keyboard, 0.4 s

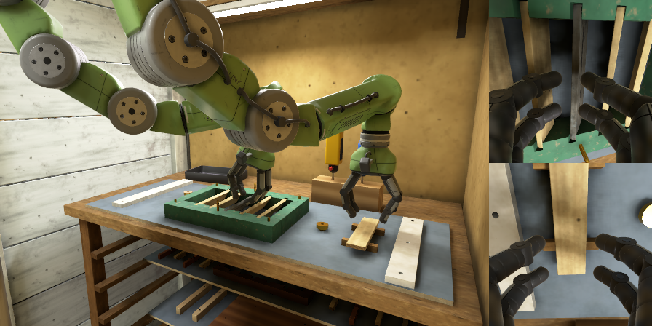R 278 252 685, 0 100 0, -86 0 52, 48, tips 18 -32 146, 18 32 146, -18 32 146, -18 -32 146. L 0 246 799, -25 96 15, -82 -30 49, 17, tips 18 17 146, 18 -16 146, -18 -17 146, -18 16 146. Base. Camera 310, 0 20 98, 100 1 0

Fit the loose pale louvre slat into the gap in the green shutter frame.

R> a1 f19 x2 thumb 0 2 0 index 0 -2 0 middle 0 -2 0 ring 0 2 0 L> a10 f17 w6 x2 thumb 0 -2 0 index 0 2 0 middle 0 3 0 ring 0 -1 0
